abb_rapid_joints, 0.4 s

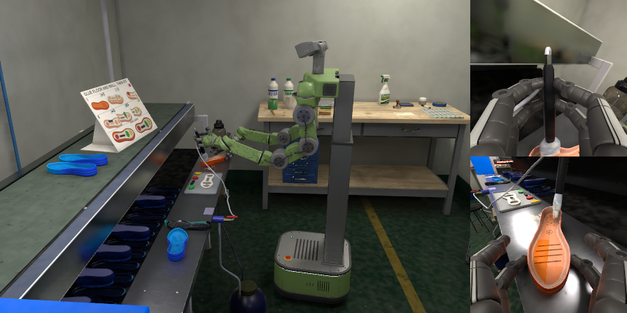R joints 12 -2 48 48 99 -98 38, 612 -76 31, 36 87 -35, 92 -39 0, 111, tips 18 -65 146, 18 62 147, -18 40 146, -18 -40 147. L joints 0 -10 56 64 71 -49 63, 704 55 175, 82 -57 -9, -54 -81 24, 9, tips 19 12 145, 18 -13 145, -18 -12 146, -18 15 146. Torso joints 582. Base. Camera -47 2258 869, 22 -92 -33, -97 -23 -1
T_ROB_R: MoveAbsJ [12.3,-1.7,48.4,47.9,98.9,-98.3,37.9], vmax, fine, tool0;
T_ROB_R: g_MoveTo 110.8;
T_ROB_R: Set_thumb [18.4,-64.6,146.3];
T_ROB_R: Set_index [18.4,62.2,146.7];
T_ROB_R: Set_middle [-18.4,40.5,146.4];
T_ROB_R: Set_ring [-18.4,-40.1,146.7];
T_ROB_L: MoveAbsJ [0.1,-9.8,55.7,63.5,71.1,-49.4,63.2], vmax, fine, tool0;
T_ROB_L: g_MoveTo 9.2;
T_ROB_L: Set_thumb [18.7,12.4,145.4];
T_ROB_L: Set_index [18.4,-12.8,145.3];
T_ROB_L: Set_middle [-18.4,-12.4,145.5];
T_ROB_L: Set_ring [-18.4,15.0,145.8];
Set_torso [581.7];
Set_base [0.0,0.0,0.0];

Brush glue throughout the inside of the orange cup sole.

T_ROB_R: MoveAbsJ [12.4,-1.9,48.5,48.0,98.9,-98.4,38.0], vmax, fine, tool0;
T_ROB_R: g_MoveTo 110.4;
T_ROB_R: Set_thumb [18.4,-64.2,146.4];
T_ROB_R: Set_index [18.4,61.5,146.6];
T_ROB_R: Set_middle [-18.4,32.9,145.7];
T_ROB_R: Set_ring [-18.4,-32.1,145.9];
T_ROB_L: MoveAbsJ [0.2,-10.4,57.3,64.1,70.3,-50.4,65.3], vmax, fine, tool0;
T_ROB_L: g_MoveTo 0.0;
T_ROB_L: Set_thumb [18.4,-10.0,133.3];
T_ROB_L: Set_index [18.4,21.4,125.1];
T_ROB_L: Set_middle [-18.4,18.8,126.9];
T_ROB_L: Set_ring [-18.4,-18.7,126.8];
Set_base [0.0,0.1,0.0];
